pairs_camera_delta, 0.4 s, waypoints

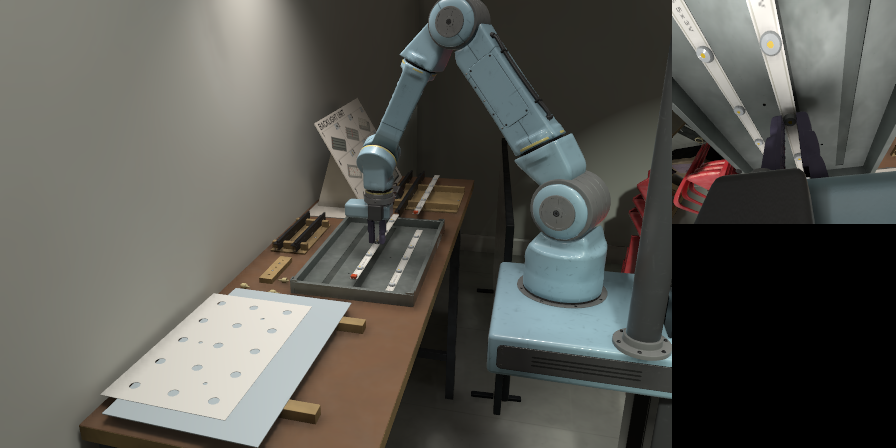R 102 33 1415, 4 93 36, -95 -8 31, 13. Base. Camera 583, -3 -94 -35

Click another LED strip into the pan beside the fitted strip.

position x=-2 y=+3 z=+0 rotation rx=-0.1 ry=-0.9 rz=-0.2 grip=-13 | base forward=+0 left=+0 turn_left=+0.0
